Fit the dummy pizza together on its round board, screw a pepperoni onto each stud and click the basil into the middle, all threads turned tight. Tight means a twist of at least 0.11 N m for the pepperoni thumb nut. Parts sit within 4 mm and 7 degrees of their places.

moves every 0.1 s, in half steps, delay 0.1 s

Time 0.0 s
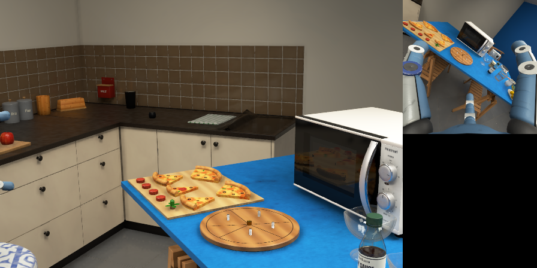C513 R396561494580507560560494421142t500418647i571541647m429541647e311531525

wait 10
Rt500506500i495497500m505497500
R500502500t500512500i490494500m510494500
Rt500511500i490494500m510494500
Rt500509499i491495499m509495499
Rt500506500i491495500m509495500
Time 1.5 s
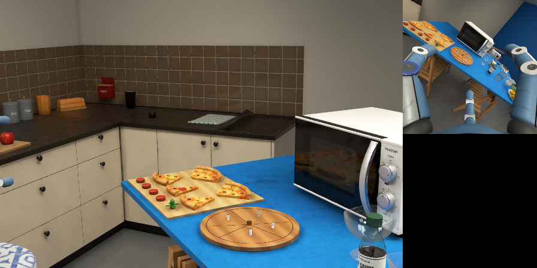C513 R396561494580507560560494421123t500430647i560535647m440535647e311531525

Rt500505500i490495500m510495500
Rt500506500i490494500m510494500
Rt500507500i490494500m510494500
Rt500508500i490494500m510494500
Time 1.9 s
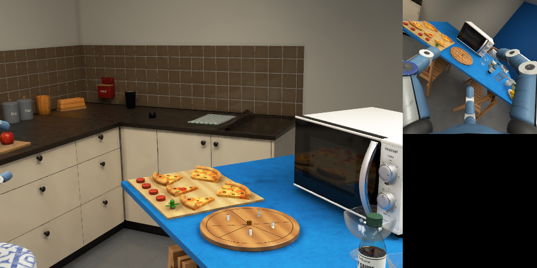C513 R396561494580507560560494421100t500438647i548528647m452528647e311531525

Rt500508500i490494498m510494498
R500498500t500508500i490494494m510494494
R500488500t500508500i490494490m510494490e500488500
R500472500t500508500i489494488m511494488e500470500
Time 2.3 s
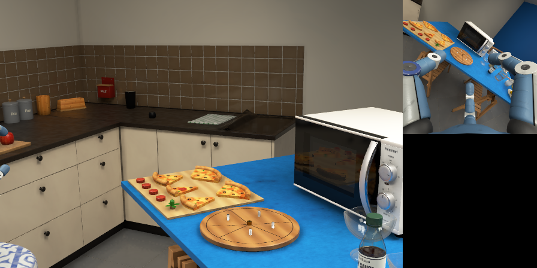C513 R396561494580507560560494421072t500448647i535520643m465520643e311531525

R500458500t500511495i490494492m510494492e500458500
R500450500t500512490i497498496m503498496e499456501
R500452500t500511488i498499499m502499499e499456501
R500462500t500512491i498499500m502499500e501456499
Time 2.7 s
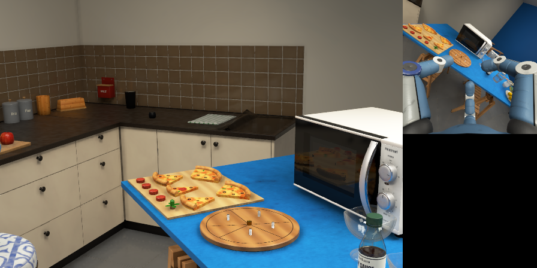C513 R396551494580507560560494421048t500463639i525515633m475515633e311524525

R501478501t500507499i497498499m503498499e503470497
Rt500500503i493496497m507496497
R500500500t500496501i499500500m501500500
Rt500500497i501501501m499501501
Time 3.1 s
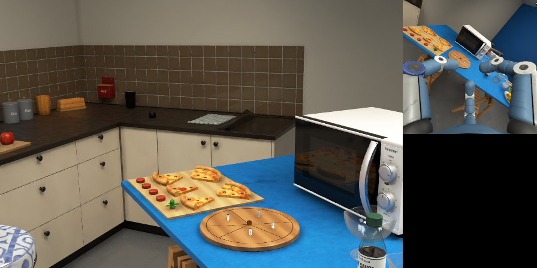C513 R396547494580507560560494421037t500468636i521512631m479512631e311517525

Rt500503496
Rt500504497
Rt500503499 B502502501
B507507503
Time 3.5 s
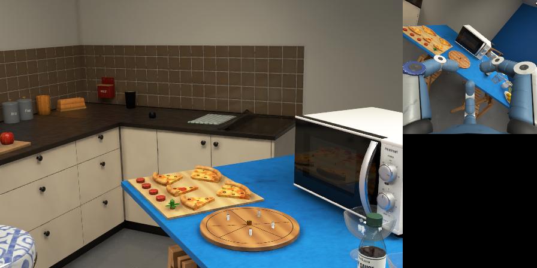C513 R396547494580507560560494421038t500472632i523513633m477513633e311517525

B514515507
B521523510
B527530513
B532535516
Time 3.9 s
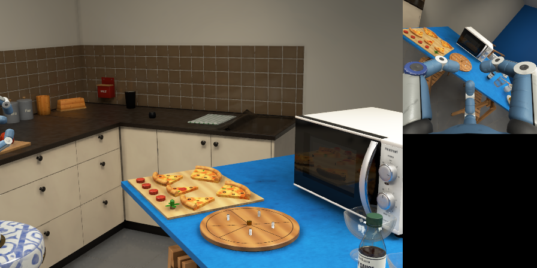C513 R403547506578507562563494422037t500473632i523513633m477513633e318517535

B537540519
B541545521
B544549522
B546551523
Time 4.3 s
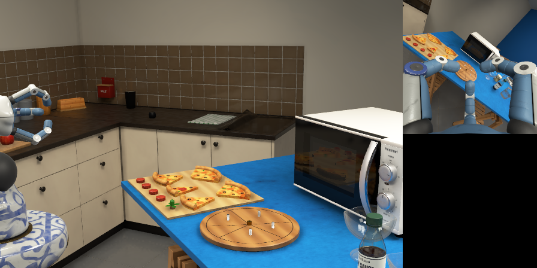C513 R417547532574507567567494426037t500473632i523513633m477513633e330517556

B546552523
B546551523
B545550523
B543547522
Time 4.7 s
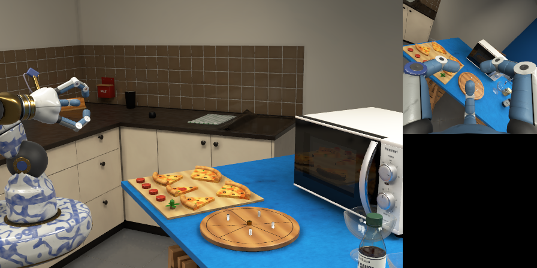C513 R430547560570507571572494430037t500473632i523513633m477513633e340517575

B539543520
B535538517
B530533515
B524527512
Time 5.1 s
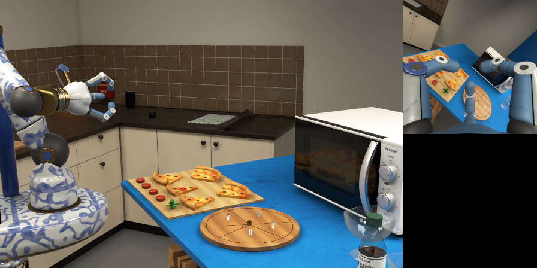C513 R440547586566507575575494435037t500473632i523513633m477513633e349517597

B518519509
B511511505
B505505502
hold
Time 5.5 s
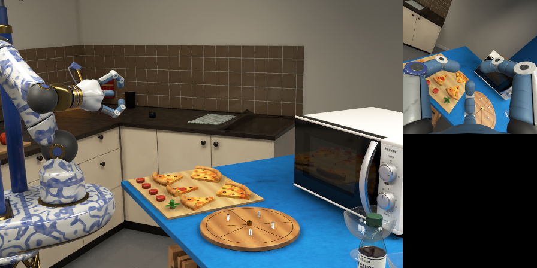C513 R444547597564507576577494436037t500473632i523513633m477513633e354517608

hold
hold
hold
hold
hold
